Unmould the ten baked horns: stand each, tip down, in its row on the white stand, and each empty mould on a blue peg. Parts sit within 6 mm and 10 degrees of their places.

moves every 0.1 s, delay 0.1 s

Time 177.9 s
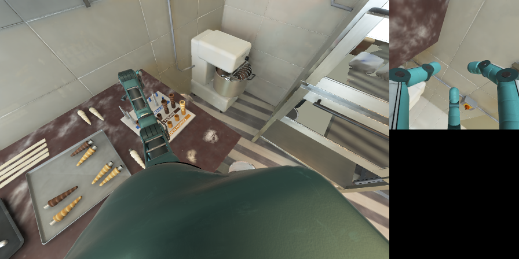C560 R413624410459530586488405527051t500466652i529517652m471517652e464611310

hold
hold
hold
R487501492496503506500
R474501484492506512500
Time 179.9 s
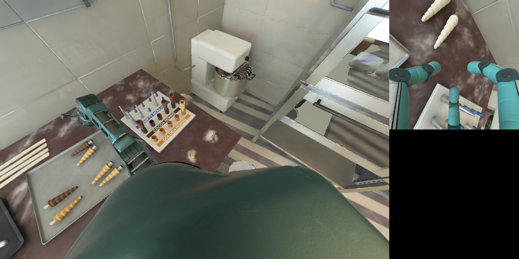C560 R373642358464569563553460575051t500466652i529517652m471517652e449617293

R485511461483505504500
R487510461482506504500
R488509462482506504500
R489508463483505503500
R489508464483505503500
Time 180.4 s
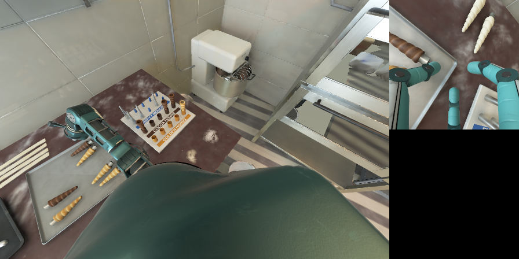C560 R366648336464583542563489577051t500466652i529517652m471517652e447620288

R491508467482506503500
R493508469482506503500
R494507472482506502500
R495506475483506502500
R496505479485505502500
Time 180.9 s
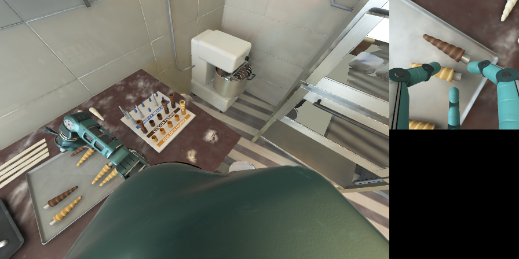C560 R361652319463591517571516568051t500466652i529517652m471517652e446621284

R497504483487504501500
R498502491492502501500
R499501497
hold
hold
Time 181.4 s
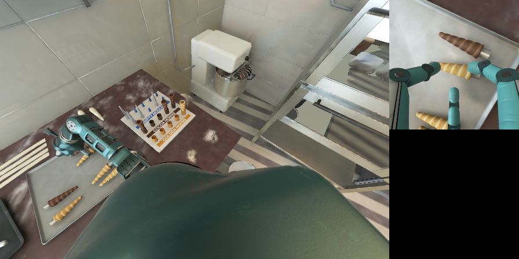C560 R360654312462592505574527561051t500466652i529517652m471517652e447622283

R499509502
R498519503
R497523503
R497522502500501500500
R498518502
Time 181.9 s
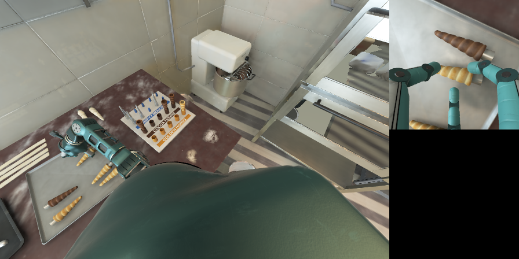C560 R359661313462592505574527561051t500466652i529517652m471517652e447622283

R499514501t500502500i499499500m502499500
R499508501t500505500i497498500m503498500
hold
R500501500t500504500i497498500m503498500
R501501500t500504500i497498500m503498500
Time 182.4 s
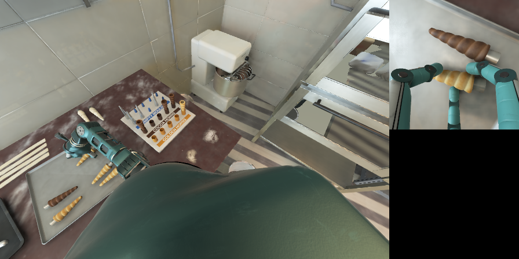C560 R358667314462592505575527561043t500471652i526515652m474515652e447622283

Rt500504500i497498500m503498500
Rt500504500i497498500m503498500
R500501499t500504500i496498500m499501500
Rt500504500
Rt500504500i495497500
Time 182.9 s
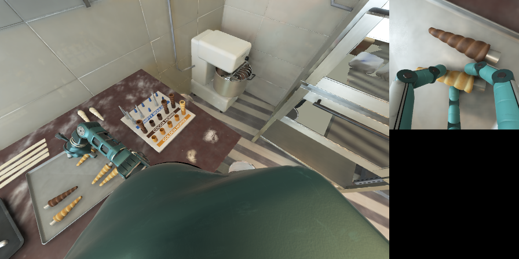C560 R358667314462592505575527561037t500477652i524514653m475515652e447623283

Rt500501500i499499500m501499500
Rt500503498i495497497m506496498
Rt500505497i493496496m509495497
Rt500505498
Ri495497498
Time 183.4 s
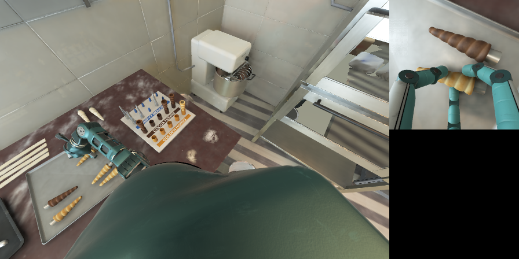C560 R358667314462592505575527561031t500480651i520512651m475514652e447623283

hold
Rm508495497
R500498501
R500488501i497498499
R500476502501500500500
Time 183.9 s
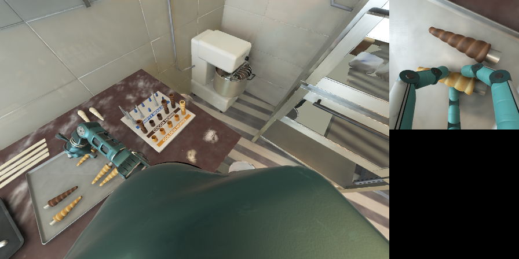C560 R359666314462593505575527561030t500481651i519511651m476514652e447623283

R504472509505501499500m508495497
R509473517510502498500
R515477527514504497500
R520481536516505496500m507495497
R524483541517505495500m507495497
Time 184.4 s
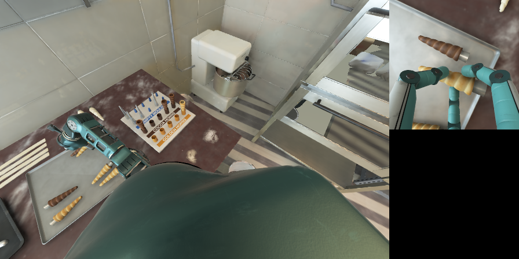C560 R363653323466591522578515561029t500481651i520511651m476514652e447622284

R527482541517506495500m508494497
R529481540516506495500m507494497
R530480539515506494500t500503499i496498499m508494497
R531479538515507494500t500502499i497498499m507494497
R532478535514508494500m507494497
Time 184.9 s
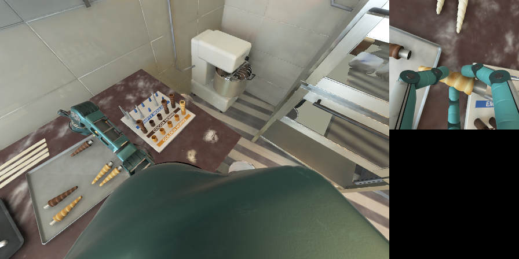C560 R379643346478583551584490553029t500482651i519511651m476514652e450623287

R534477532514508493500t500503499i496497499m509494497
R535474531513508492500t500502499i497498499m507494497
R536474528512508492500i496498499m508494497
R538473526512509492500i497498499m507494497
R540474522511509491500i496498498m508494496
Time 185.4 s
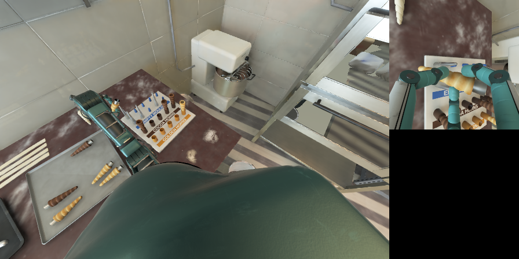C560 R398629363497570571588468535029t500482651i519511651m476514652e453622291

R542475520511510490500t500503499i495497498m509493496
R544480516509510489500t500504499i494496498m510492496
R547486513508511488500t500505498i494496497m511492495
R550496510506511487500m511492495
R551506506505510487500t500504498m511492495
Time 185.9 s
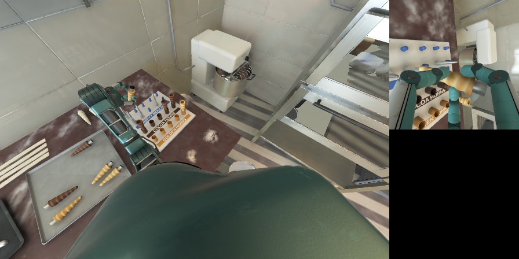C560 R423618372523555580584446512028t500483651i519511651m477514652e456622293

R550513503504510487500m511492495
R549518501502510487500t500502499i496498498m509493496
R550520499501510487500i495497498m510492495
R549522497500509487500t500501500i498499500m508494497
R547523495500509486500i497498499m508493496
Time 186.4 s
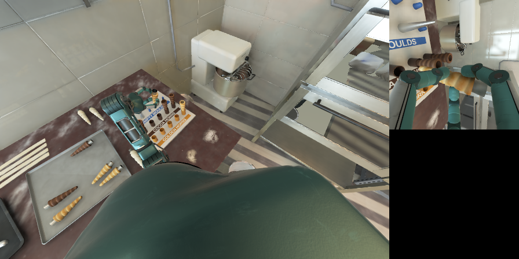C560 R451626373549542576569428496028t500483651i519511651m477514652e465630289

R545523494499509485500t500501500m508494497
R539522494499509486500m508494497
R529519495499507488500m508494497
R516511497499504493500m508494497
Rm508494497
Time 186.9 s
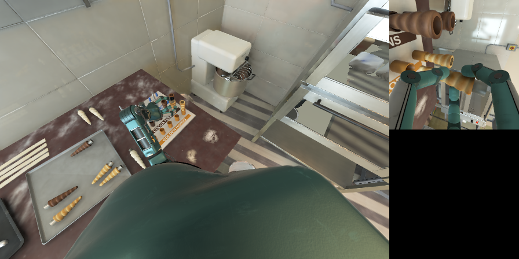C560 R472637370568529567548413489028t500482651i519511652m477514652e473637282

Rm508494497
Ri497499499m508494497
Rm508494497
R500501500498500501500m508494497
R500503499496500502500i497499499m508494497
R500504499496500502500i497499499m508494496
R501505499496500502500i497499499m508494496
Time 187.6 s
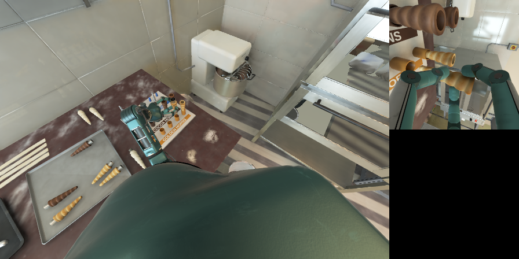C560 R472638370568533566550414492028t500482651i520511652m477514652e473637283

R500510500i497499499m508494497
R500516500i497499499m508494497
R500523500i497499499m508494497
R500525500i497499499m508494497
R500519500i497499499m508494497
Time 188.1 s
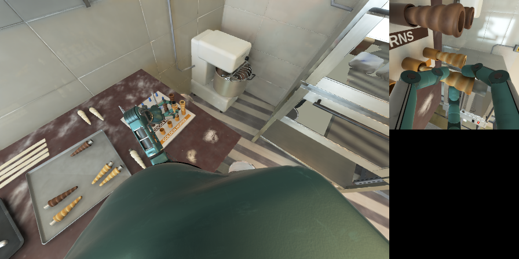C560 R472645370568535565551414494028t500482651i520511652m477513652e475638282

R500513499i497499499m508494497
R500506500i497499499m508494497
Ri497499499m508494496
R500500500i497499499m508494496
Ri497499499m508494496
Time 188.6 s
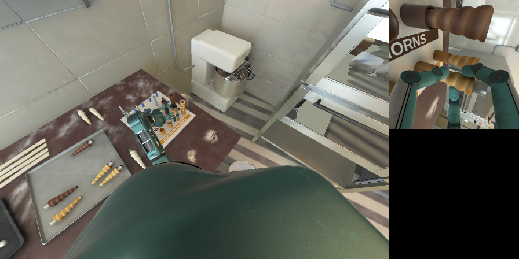C560 R472651370568535565551414494028t500482651i520511652m477513652e476639280

Ri498499499m506495497
Rt500501500i499500500m502498500
Rt500499500i501500500m499500500
Rt500498500i501501500
Rt500497500i502501500m499501500
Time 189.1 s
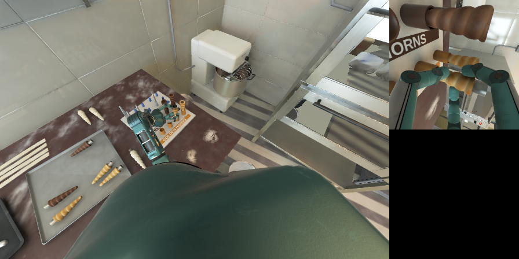C560 R472651370568535565551414494030t500482651i520512652m475514652e476639280

Rt500497500i503501500m499501500
Rt500492500i506503500m495503500
Rt500486501i510506500m490506500
Rt500487501i508505500m492505500
Rm496502500
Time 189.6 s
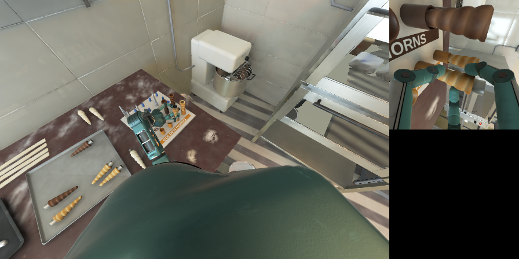C560 R472651370568535565551414494045t500472652i526515652m470517652e476639280

Rm501499500
Rm503498500
R499499499t500499500
R493492495
R486484490500500501500t500502500i499499500m502499500
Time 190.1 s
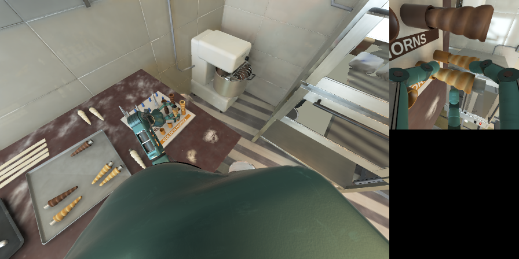C560 R472651370568535565551414494056t500464652i531518652m468518652e476639280

R484480486502500503500t500504500i497498500m504498500
R487479485504501505500t500504500
R493483489507501509500t500504500i497498500m504498500
R499488494510502512500t500503500i497498500m503498500
R504491498512502514500t500501500i499500500m501499500
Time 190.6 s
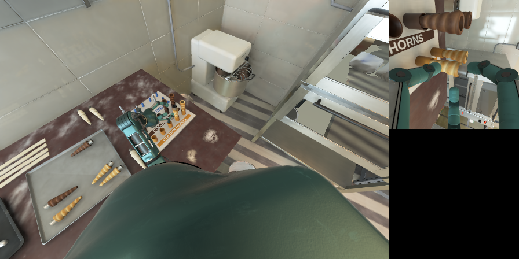C560 R466642363565537567558419489047t500468652i528516652m472516652e474639278

R507492499512502514500t500504499i495497499m505497498
R508492499511503514500t500500501i500500501m501500500
R508493501511503514500t500503499i496498499m504498499
R511494505511502513500t500499501i500500501m499501502
R512496510510502511500m499501501
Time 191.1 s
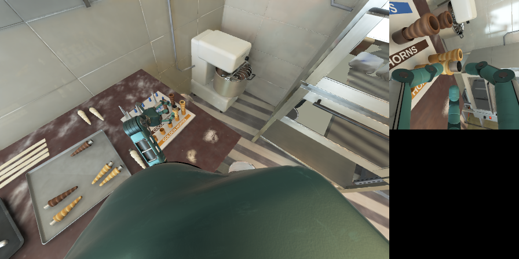C560 R469637363558539572575441471040t500471652i525515652m476514651e479642272

R513499513507501507500
R511502514503500503500
R507502509501500501500
hold
hold
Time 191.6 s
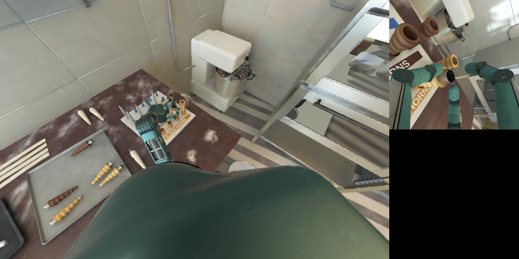C560 R474637369555538575581454464042t500471653i525515653m475514653e483643271

hold
R501501502t500507500i495497500m505497500
R502503505t500512500i490494500m510494500
Rt500504499i496498499m504498499
Rt500507497i491495496m509495496
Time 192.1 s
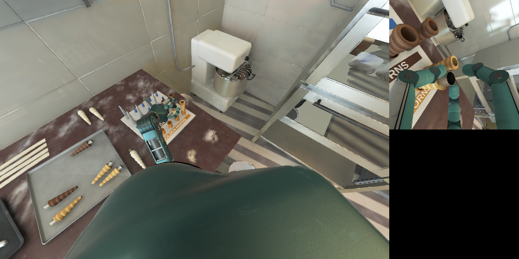C560 R475637370555538575581454464028t500479653i519511653m480511653e484643272

Rt500509495i489494494m512493494
Rm511494496
Rt500508497i495497498
hold
hold
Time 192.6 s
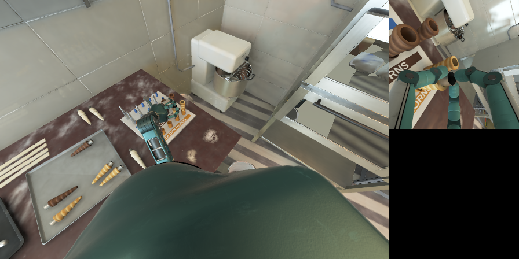C560 R475637370555538575581454464017t500480651i509505647m482510652e484643272

R500489500m510494495
R500476500
R500462501
R499453501
R497449500500499500500
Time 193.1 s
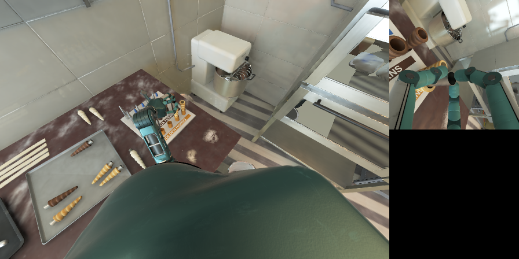C560 R475626370555538575581454464017t500480652i508505647m482510652e481641277

R492453499499498500500
R477470499498494501500
R461487498497489501500
R452502497497488501500
R448509495497488502500
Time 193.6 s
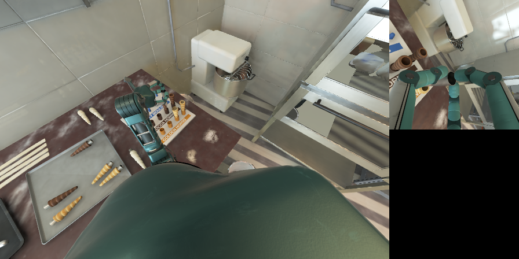C560 R462610370545541579585454475017t500480652i508505647m482510652e472633289

R448513493496488502500
R449514491496488501500
R449514488496488501500
R450514485495488502500
R452515481495487502500
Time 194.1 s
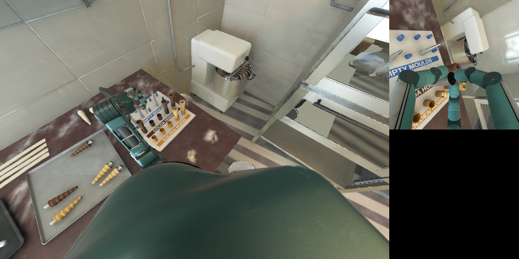C560 R434617365527548584589455497017t500480652i508505647m482510652e464632285

R455515477495488501500
R457515472494488500500
R458514469494488500500
R460515467494488500500
R461515465494489501500
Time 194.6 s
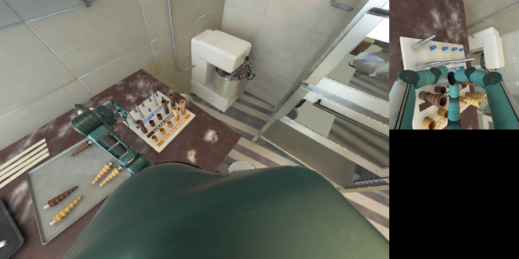C560 R410625351508556582587456521017t500480652i508505647m482510652e458632279

R463514464494489500500
R464514463494489500500
R466513462494489500500
R466513460494489500500m509493495
R467512459494490500500m509493495
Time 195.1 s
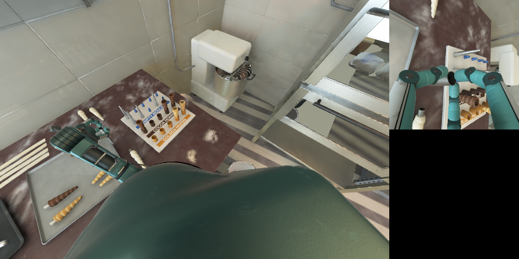C560 R388634328490565575580460545017t500480652i508505647m482510652e452632270

R468512458494490500500m509493495
R469512458494489499500m509493495
R470513459494488499500m509493495
R472515465494489499500m509493495
R475517475494490499500m509493495
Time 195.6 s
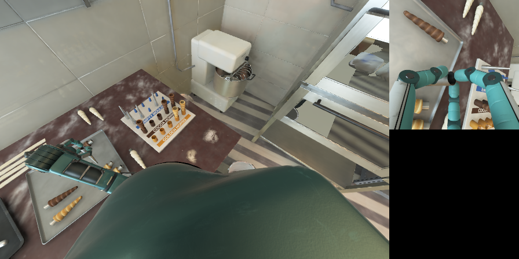C560 R372640308479572566570464562017t500480652i508505647m483510652e448631265

R481517493495493500500m509493495
R487517509496496500500m509493495
R490519519496499499500m509493495
R491522522496500498500m509493495
R491525521496500499500m509493495
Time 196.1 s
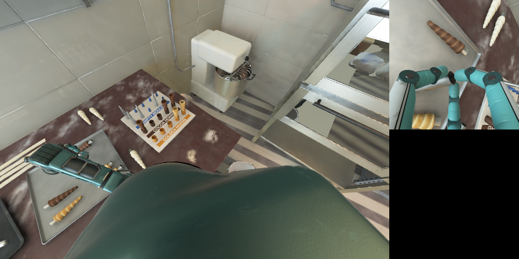C560 R363650309475578558564468570017t500480652i508505647m483510652e445628266

R492527518496499499500m509493495
R494527514496500499500m509493495
R497526510497500499500m509493495
R498521506498500499500m509493495
R499515504t500505498m506494497
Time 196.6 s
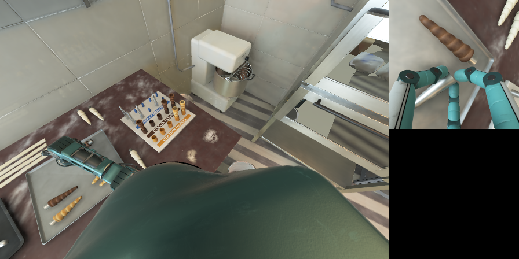C560 R360664316478582552563471572016t500480652i508505647m483510652e443625272

R499508502499500500500t500502499m502498499
Rt500499500m499500500
Rt500499500i501501500m499501500
Rt500498500i502501500m499501500
Rt500498500i503502501m498501500
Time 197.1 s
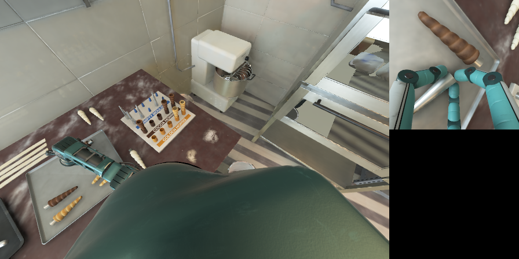C560 R360667317478583551563472573019t500478652i509505647m481511652e443624273

Rt500496500i504502501m496502500
Ri506504501m497502500
Ri508505503
Rt500499500i509505503m498501500
Ri507504503
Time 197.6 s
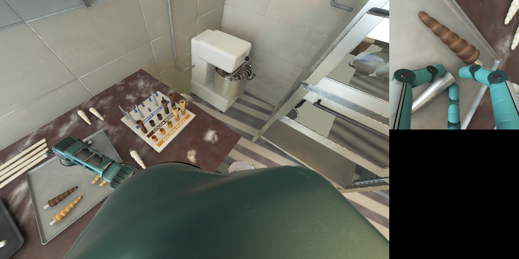C560 R360667317478583551563472573031t500474652i517510650m478513652e443624273

Ri505503502
Rt500499500
hold
hold
R503497493502500501500
R505496487505500502500t500503499i495497498m504498498
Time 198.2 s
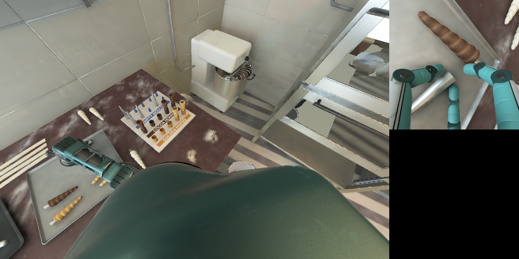C560 R360667317478583551563472572037t500473652i523513652m476514652e443624273

R506498484509500504500t500501500i499499500m501499500
R506499484513501505500i499499500
R506501485515502506500t500503499i496498499m504498499
R505501486516502507500t500499501i501501501m499501501
R505502487515502506500t500502499i497498499m503498499
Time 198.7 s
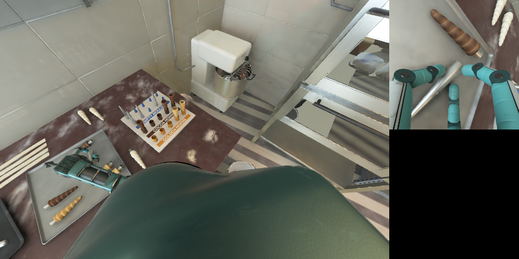C560 R363666309472568568567463565031t500475651i519511651m480512651e451633263

R504502489514501506500t500500501i502501501m499500501
R503504492510500504500t500501500i498499500m502499500
R502506496505500502500t500503499i495497498m504497498
R501506499t500503501i497498501m503499501
Rt500508501i498499501m502499501
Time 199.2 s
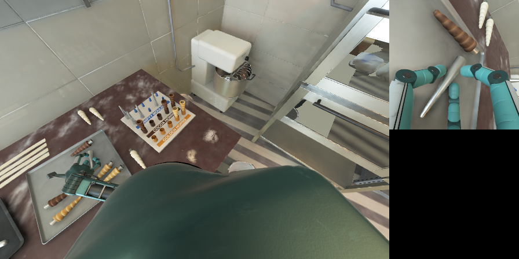C560 R365668305469553579571458557026t500477651i517510651m482510651e459639256

R500502500t500503501i498499501m501499501
R500502500t500505500i497498500m504498500
hold
Rt500501500m501500500
Rt500504498i496498498m504498498
Rt500506497i493496496m507496496
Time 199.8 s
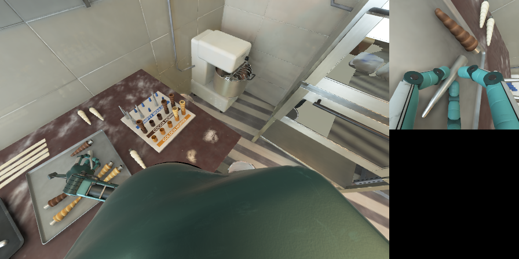C560 R364668305469553579571458557017t500483653i514508652m484509652e459639256

Rt500505497i495497497m505497497
Rt500503499i499499500m504498499
R500499500i502501501m503498499
R500491501
R500482503502499499500
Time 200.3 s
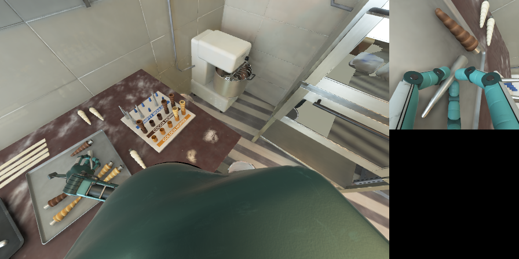C560 R365668305469553579571458557013t500484652i510506650m485509652e459639256

R499478508506497498500
R499480514510495496500
R499483519513493494500
R498485522515492493500
R498487525516492493500
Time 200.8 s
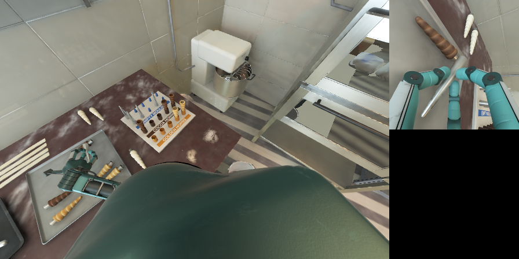C560 R364658312465542583562444555014t500484652i510506650m485509652e458638258

R498487528516492492500
R498487529515493492500
R498487530515493492500
R499487531515493492500
R499487531515493492500
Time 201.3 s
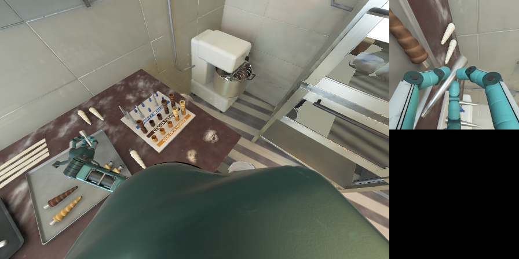C560 R363650327458523587545422543014t500484652i511506650m485509652e456636262

R499486532515494491500
R500486531515494491500
R501484531515494491500
R501484531514494490500
R502483531514494489500
